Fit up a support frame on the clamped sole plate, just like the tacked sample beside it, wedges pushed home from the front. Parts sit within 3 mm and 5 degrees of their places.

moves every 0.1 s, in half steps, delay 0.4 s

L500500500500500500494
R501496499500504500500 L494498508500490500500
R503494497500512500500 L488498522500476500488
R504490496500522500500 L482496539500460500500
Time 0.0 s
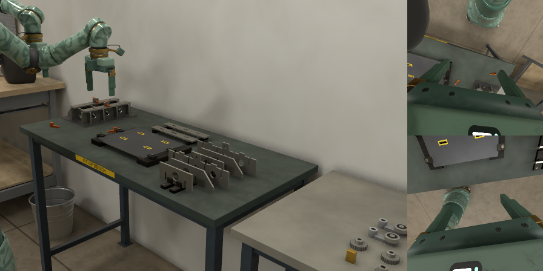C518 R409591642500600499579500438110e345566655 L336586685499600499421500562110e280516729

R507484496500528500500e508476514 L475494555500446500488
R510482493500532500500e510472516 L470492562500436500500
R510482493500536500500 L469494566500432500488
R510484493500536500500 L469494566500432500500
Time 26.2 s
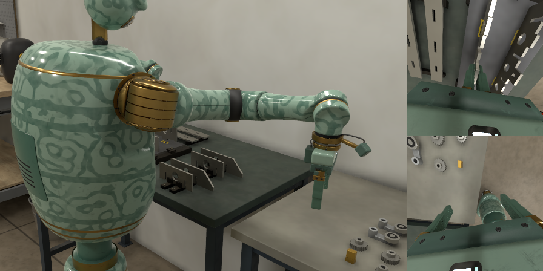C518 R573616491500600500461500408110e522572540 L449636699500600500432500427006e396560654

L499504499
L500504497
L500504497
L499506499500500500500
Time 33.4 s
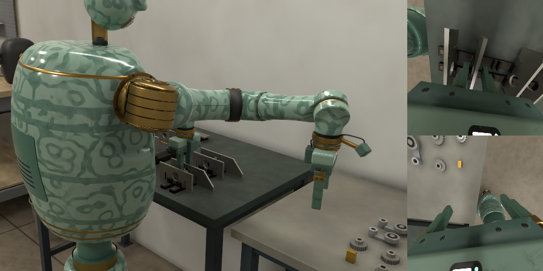C518 R573616491500600500461500408110e522572540 L487650603500600500568500573027e427587643

hold
L500474500
L500446500
L501416499
L499398501
L487394518499508499500
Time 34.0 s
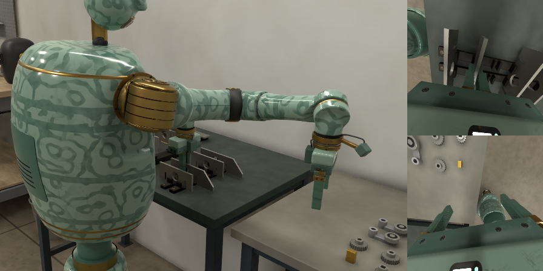C518 R573616491500600500461500408110e522572540 L487650603499600499568501573006e427587643

L474404539500516500500
L458438566500526500500
L446470588500536500500
L440490596500540500500
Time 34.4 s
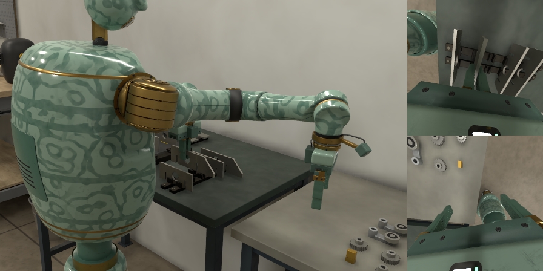C518 R574616491500600500461500408110e522572540 L487635604499600500568500573006e428579646

L440494596501540499500
L440496596501540499500
L440496596500540500500
L440496596500540500500
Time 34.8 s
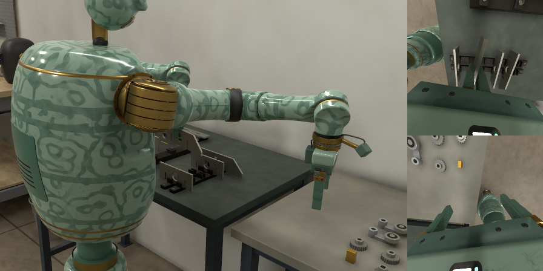C518 R574616491500600500461500408110e522572540 L479622617499600500581501558006e416568652

L441496598500538500500
L440496596500538500500
L440496596501540499500
L440496596503540500500
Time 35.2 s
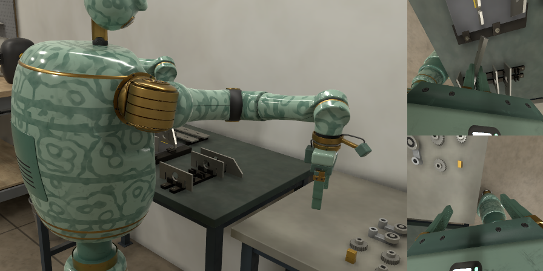C518 R573616491500600500461500408110e522572540 L467622638500600500595500531006e396564653

L441496595501540501500
L440496596500540500500
L441496598501538499500
L440494596501538499500e489492497
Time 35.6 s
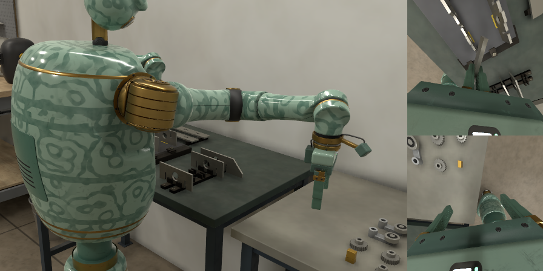C518 R573616491500600500461500408110e522572540 L454622659500600499600500501006e382561651

L441494595501540501500e500490500
L441496595501540501500e508494503
L441498595501540501500e521498508
L447506589500536500500e531502509
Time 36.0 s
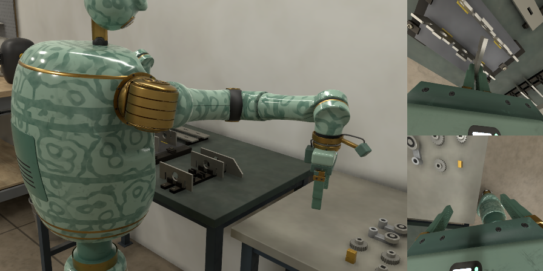C518 R573616491500600500461500408110e522572540 L441622680500600500596500471006e375560650

L455514574500530500500
L472526543501518501500
L491532517
L501520501501502501500
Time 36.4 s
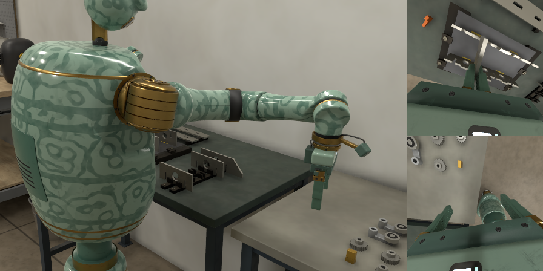C518 R573616491500600500461500408110e522572540 L428622701500600500583500444006e377559650

L500504497
hold
hold
hold
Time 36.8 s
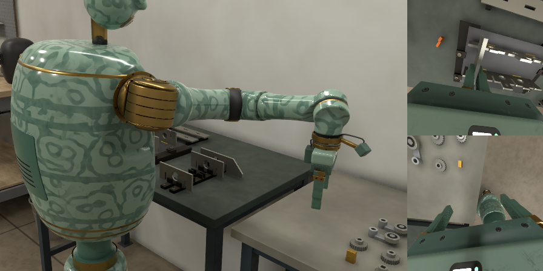C518 R573616491500600500461500408110e522571540 L422628712500600500573500432006e383561652

hold
hold
L502496496
hold
hold
